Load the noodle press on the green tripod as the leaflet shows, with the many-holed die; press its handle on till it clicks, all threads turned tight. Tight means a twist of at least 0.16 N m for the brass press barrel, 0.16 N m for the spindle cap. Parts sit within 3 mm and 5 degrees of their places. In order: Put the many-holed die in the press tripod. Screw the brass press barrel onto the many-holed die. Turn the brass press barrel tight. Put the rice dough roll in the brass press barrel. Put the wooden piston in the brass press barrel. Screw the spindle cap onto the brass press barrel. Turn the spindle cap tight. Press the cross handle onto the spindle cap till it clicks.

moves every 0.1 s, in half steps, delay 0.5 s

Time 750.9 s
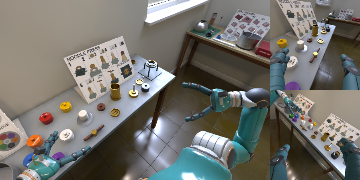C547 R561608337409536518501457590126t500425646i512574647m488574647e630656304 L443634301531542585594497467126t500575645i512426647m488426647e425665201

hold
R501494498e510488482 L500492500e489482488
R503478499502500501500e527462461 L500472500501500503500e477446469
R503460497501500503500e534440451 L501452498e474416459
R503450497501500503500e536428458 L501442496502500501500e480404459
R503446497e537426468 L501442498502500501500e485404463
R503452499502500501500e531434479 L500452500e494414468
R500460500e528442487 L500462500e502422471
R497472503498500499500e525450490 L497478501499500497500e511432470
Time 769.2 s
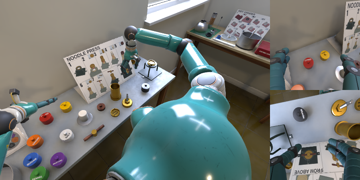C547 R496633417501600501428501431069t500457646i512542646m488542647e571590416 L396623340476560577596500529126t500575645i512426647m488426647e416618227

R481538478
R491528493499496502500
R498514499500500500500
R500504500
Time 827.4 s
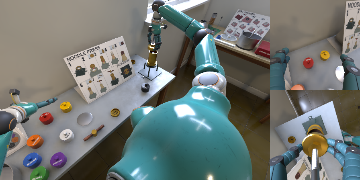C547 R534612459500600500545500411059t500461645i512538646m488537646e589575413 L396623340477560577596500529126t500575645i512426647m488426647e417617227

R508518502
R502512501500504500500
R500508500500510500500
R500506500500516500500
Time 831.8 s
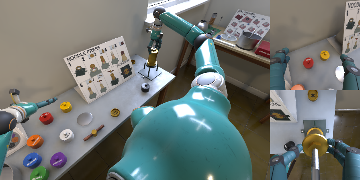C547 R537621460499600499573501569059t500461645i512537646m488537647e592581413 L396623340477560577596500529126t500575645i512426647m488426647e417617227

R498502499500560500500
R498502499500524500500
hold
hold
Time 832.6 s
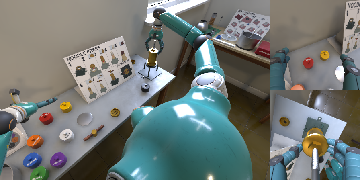C547 R537621460499600500593501464059t500461645i512538646m488537647e592583413 L396623340477560577596500529126t500575645i512426647m488426647e417617227

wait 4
R498500499500502500500t500530491i500476495m500476494
R498504499500504500500t500512498i500491499m500491499
R498504499500504500500t500499500i500501500m500501500
R498504499501496498500t500498500i500502500m500502500
R500502500501458498500t500497500i500502500m500502500
R500502500498414499500t500496500i500503500m500503500
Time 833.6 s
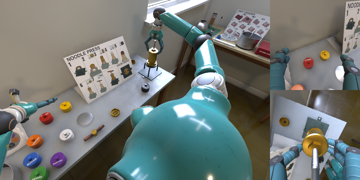C547 R537621460499600500593501464059t500461645i512538646m488537647e592582413 L396623340476560577596500529126t500575645i512426647m488426647e417617227

R500500500498394499500t500495500i500503500m500505500
R500500500500390500500t500497500i500503500
R500500500500390500500m500502500
R502500501498390499500
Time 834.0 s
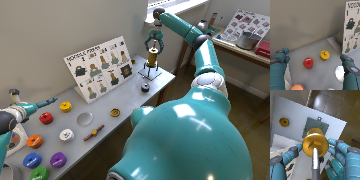C547 R537621460500600500594500467064t500459645i512541646m488540647e592583413 L396623340477560577596500529126t500575645i512426647m488426647e417617227

R500500500498388499500
R500500500500388500500e502494499
R500502500500390500500
R500500500500390500500
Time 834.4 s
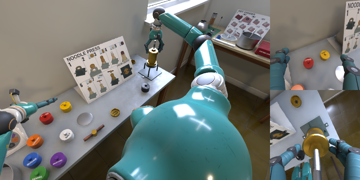C547 R537621460499600500590500543072t500455645i512544646m488544647e592583413 L396623340477560577596500529126t500575645i512426647m488426647e417617227

R500502500499390498500
R500500500501390498500
R500500500500390500500t500500501
R502500501498388499500
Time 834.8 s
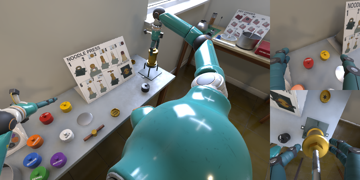C547 R537621460499600500529500596072t500455645i512544646m488544647e592583413 L396623340476560577596500529126t500575645i512426647m488426647e417617227

R502500501498388499500
R500500500498390499500e500492500
R500500500500390500500
R500498500500390500500
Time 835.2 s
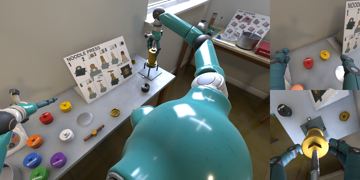C547 R537621460500600500450499586072t500455645i512544646m488544647e592583413 L396623340477560577596500529126t500575645i512426647m488426647e417617227

R498500499500388500500
R498500499498390499500
R500500500499390498500
R500500500501388498500
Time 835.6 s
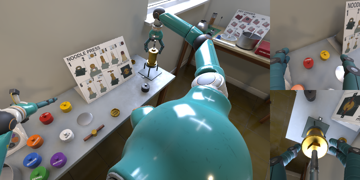C547 R537621460500600500402500521072t500455646i512544646m488544647e592582413 L396623340477560577596500529126t500575645i512426647m488426647e417617227

R500500500500388500500
R500500500500390500500
R500500500498390499500
R500500500498390499500e500494500
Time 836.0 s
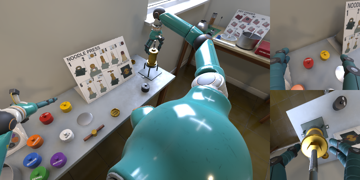C547 R537621459499600499418499443072t500455646i512544646m488544647e592582413 L396623340477560577596500529126t500575645i512426647m488426647e417617227

R500500500500390500500
R500500500500396500500
R500500500500434500500
hold
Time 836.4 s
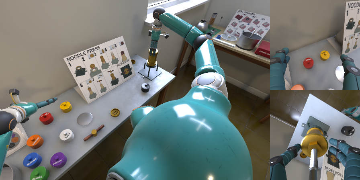C547 R537621459499600500487500401072t500455646i512544646m488544647e592582413 L396623340477560577596500529126t500575645i512426647m488426647e417617227

hold
hold
R500500500500502500500t500508500i500495500m500492500
R500500500500504500500t500510500m500490500
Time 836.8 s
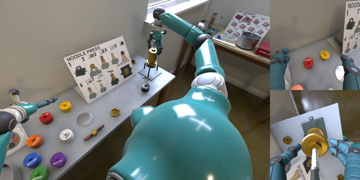C547 R537621459499600500560500420072t500455646i512544646m488544647e592582413 L396623340477560577596500529126t500575645i512426647m488426647e417617227

R500500500500506500500t500504500i500495500m500495500
R500500500500506500500t500499499i500495500m500500499
R500500500500506500500t500501499i500499500m500499500
R500500500500512500500t500511498i500494499m500492499
R500500500500552500500t500520497i500488499m500486499
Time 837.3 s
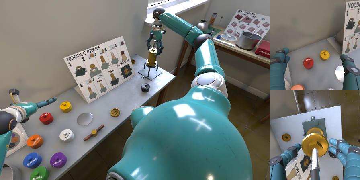C547 R537621460499600500562500422070t500456646i512544646m488543647e592582413 L396623340477560577596500529126t500575645i512426647m488426647e417617227

R500500500500594500500t500525495i500483498m500482497
R500500500502612501500
R501500498502616501500t500524494i500483497m500482496e502496501
R501498498502618501500m500482497
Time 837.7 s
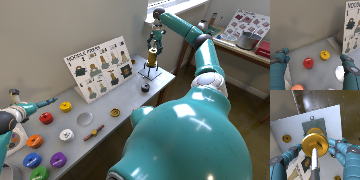C547 R537621460499600500559500419064t500458645i512539646m488539646e592582413 L396623340477560577596500529126t500575645i512426647m488426647e417617227

R499498498502618501500
R499498498502616501500
R499498498502616501500
R499498498502618501500e500496500
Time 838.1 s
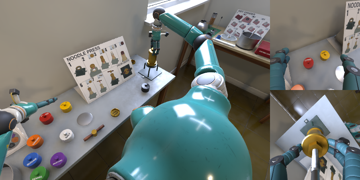C547 R537621460500600500505500400060t500461645i512538646m488537646e592582413 L396623340477560577596500529126t500575645i512426647m488426647e417617227

R499498498502618501500
R499498498500618500500
R497498497500618500500
R497498497502616501500
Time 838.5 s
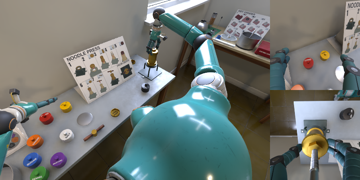C547 R537621460500600500427500432060t500461645i512538646m488537646e592582413 L396623340477560577596500529126t500575645i512426647m488426647e417617227

R497498497502616501500e500496500
R496498499500616500500
R496498499500616500500
R496498499502618501500
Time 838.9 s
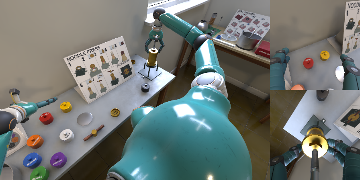C547 R537622460499600500401499513059t500461645i512537646m488537646e592582413 L396623340476560577596500529126t500575645i512426647m488426647e417617227

R496498499502618501500
R496498499501616502500e499496502
R496498501501616502500
R496498501502618501500
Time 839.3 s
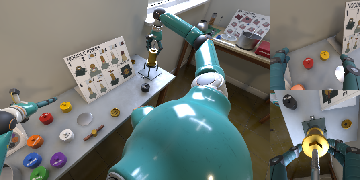C547 R537622460500600500446500584059t500461645i512538646m488537646e592582413 L396623340476560577596500529126t500575645i512426647m488426647e417617227

R498498501500618500500
R498498501501618502500
R498498501502618501500e500496500
R498498501502616501500
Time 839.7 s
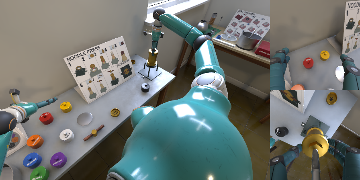C547 R537622459500600500530500595059t500461645i512538646m488537646e592583413 L396623340477560577596500529126t500575645i512426647m488426647e417617227

R499498502502608501500
R499498502502570501500
hold
R500498500499504502500
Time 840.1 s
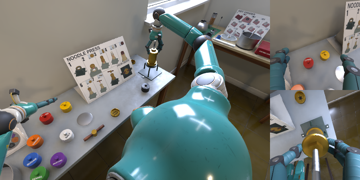C547 R537622459500600500593500537059t500462645i512538646m488538647e592583413 L396623340477560577596500529126t500575645i512426647m488426647e417617227

hold
R500498500500500500500
Rt500518497i500487498m500486498
R500498500500502500500t500506500i500495500m500495500
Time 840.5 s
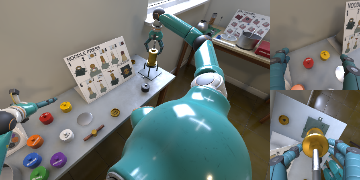C547 R537622460500600500594500467059t500462645i512538646m488538647e592583413 L396623340477560577596500529126t500575645i512426647m488426647e416617227

R500498500500504500500t500499500i500501500m500501500
R500498500500506500500t500498500i500502500m500502500
R500500500500498500500t500497500i500503500m500503500
R500500500500456500500t500496500i500504500m500504500
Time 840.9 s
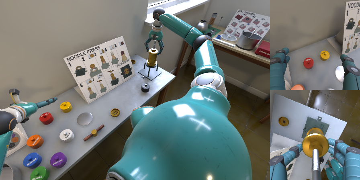C547 R537622460500600500594500465059t500462645i512538646m488538647e592583413 L396623340477560577596500529126t500575645i512426647m488426647e416617227

R500500500500414500500t500496500i500504500m500505500
R500500500500394500500i500502500m500503500
R500500500498390499500
R500500500498388499500
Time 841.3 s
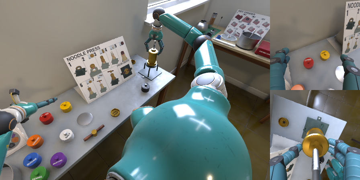C547 R537622460500600500593500462064t500459645i512540646m488539647e592583413 L396623340477560577596500529126t500575645i512426647m488426647e416617227

R500500500500388500500e502492499
R500500500500388500500
R502498501500388500500
R500504500498388499500
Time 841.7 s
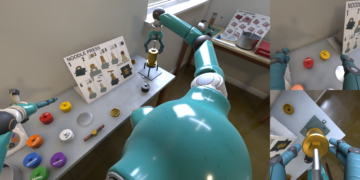C547 R537622460500600500599500514071t500455645i512544647m488544647e592583413 L396623340477560577596500529126t500575645i512426647m488426647e417617227

R500500500498396499500
R500500500500434500500
hold
hold
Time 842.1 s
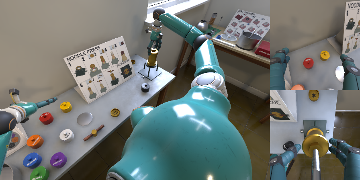C547 R537621460499600500556500583072t500455645i512544647m488544647e592582413 L396623340476560577596500529126t500575645i512426647m488426647e417617227

hold
R500500500500502500500t500505500i500495500m500492500
R500500500500504500500m500490500
R500498500500506500500t500505500i500495500m500495500
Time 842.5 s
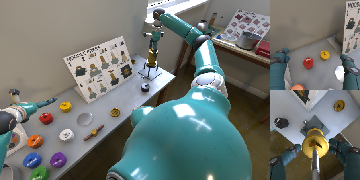C547 R537622460499600500490500600072t500455645i512544647m488544647e592583413 L396623340477560577596500529126t500575645i512426647m488426647e417617227

R500498500500506500500t500501500i500495500m500501500
R500500500500506500500i500495500
R500500500500512500500t500501500i500499500m500499500
R500500500500544500500t500510499i500494499m500492499
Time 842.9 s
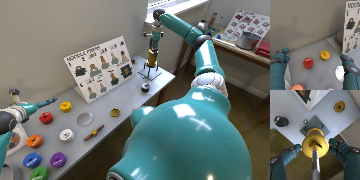C547 R537622460499600500490500599068t500457645i512542647m488541647e592583413 L396623340477560577596500529126t500575645i512426647m488426647e417617227

R500500500500578500500t500519497i500488498m500485498
R500500500500594500500t500524495i500483497m500481497e500496500
R500500500500598500500
R501498498502598501500t500523495i500482497m500480497
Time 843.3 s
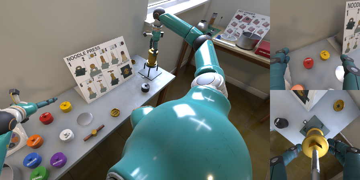C547 R537622460499600500495500600064t500458645i512538647m488540647e592583413 L396623340477560577596500529126t500575645i512426647m488426647e417617227

R501498498502598501500
R501498498499598502500m500480496
R501498498499596502500
R501498498500578500500
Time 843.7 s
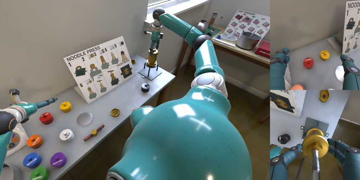C547 R537622460500600500549500587060t500461645i512537646m488539647e592583413 L396623340477560577596500529126t500575645i512426647m488426647e417617227

R499498498500558500500
R499498496500550500500e502494499
R499498496499546502500
R499498498500530500500
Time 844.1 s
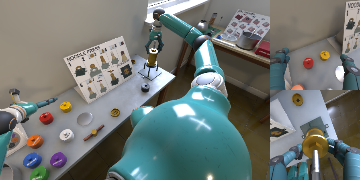C547 R537622460500600500595500532060t500461645i512537646m488539647e592583413 L396623340477560577596500529126t500575645i512426647m488426647e417617227

R499498498500514500500
hold
hold
R498498499500506500500t500518497i500485498m500486498
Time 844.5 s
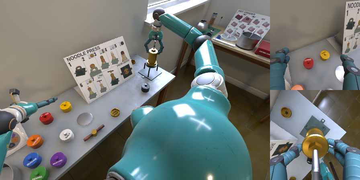C547 R537622460500600500599500489059t500461645i512537646m488538646e592583413 L396623340476560577596500529126t500575645i512426647m488426647e417617227

R498498499500508500500t500506500i500495500m500495500
Rt500499500i500501500m500501500
Rt500498500i500502500m500502500
Rt500497500i500503500m500503500
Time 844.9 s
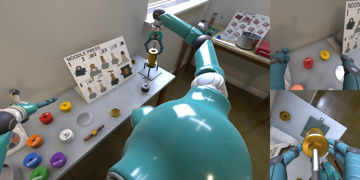C547 R537622460500600500598500481060t500461645i512538647m488538646e592583413 L396623340477560577596500529126t500575645i512426647m488426647e417617227

R500500500t500496500i500504500m500504500
Rt500495500i500504500m500505500
Rt500497500m500503500
hold
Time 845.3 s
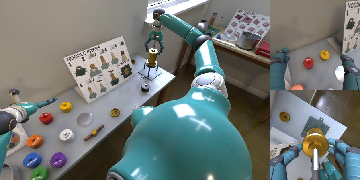C547 R537622459500600500598500479063t500460646i512540647m488539647e592583413 L396623340477560577596500529126t500575645i512426647m488426647e417617227

R500482500
R500458500
R498428499e488460499
R497406495e484438498
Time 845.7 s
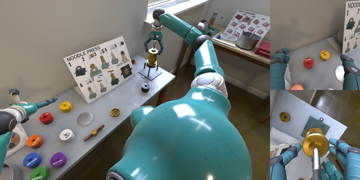C547 R537622459500600500598500478071t500455646i512544647m488544647e592583413 L396623340477560577596500529126t500575645i512426647m488426647e417617227

R484406475500488500500e488434492
R467426447500472500500e494442490
R453464424500458500500e505456489
R443510407500446500500e505484495
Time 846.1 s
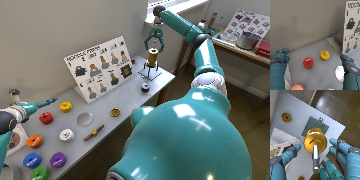C547 R537616460500600500598500478073t500455646i512545647m488544647e591582413 L396623340477560577596500529126t500575645i512426647m488426647e417617227

R438532402500440500500e502504501
R439540400499442502500
R439546400498444501500
R439538400499444502500
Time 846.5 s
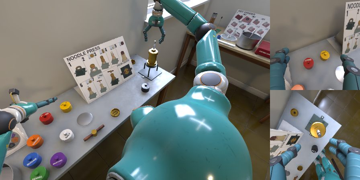C547 R532598452499600501600501492073t500455646i512545647m488544647e589568412 L396623340476560577596500529126t500575645i512426647m488426647e417617227

R437542399500444500500
R436542401500444500500
R438542402500444500500
R438542402500444500500e434518504
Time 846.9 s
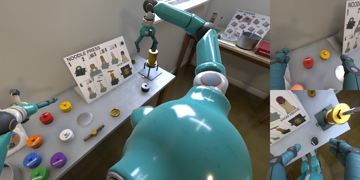C547 R519605431499600501594500534073t500455646i512545647m488544647e589567412 L396624340477560577596500529126t500575645i512426647m488426647e417618227

R439542400500444500500
R439540400500444500500
R439544400500444500500
R438542402502444501500
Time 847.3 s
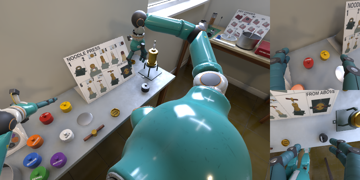C547 R505614409499600502572499570073t500455646i512545647m488544647e580572414 L396623340476560577596500529126t500575645i512426647m488426647e417617227

R440542402502444501500
R440542402500444500500
R438542402500444500500
R439542400502444501500e405520453
